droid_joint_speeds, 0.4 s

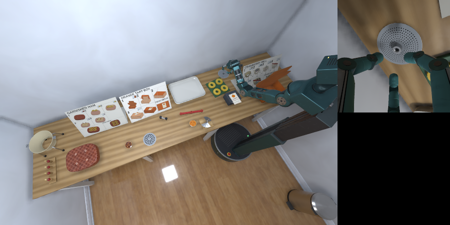R joints 11 38 84 -37 -86 -121, 629 -179 84, 27 -9 -96, -24 96 -16, 43, tips 0 -30 152, 26 15 153, -26 15 152. Torso joints 675. Base. Camera 205 918 1293, 32 -23 -92, -63 -78 -2

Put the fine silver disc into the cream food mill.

[0.03, 0.48, -1.04, 0.08, -0.01, -0.01, 0.78, 0.000, 0.007, 0.000, -0.003, -0.003, 0.000, 0.003, -0.004, 0.000, 0.000, 0.000, 0.000, 0.000]
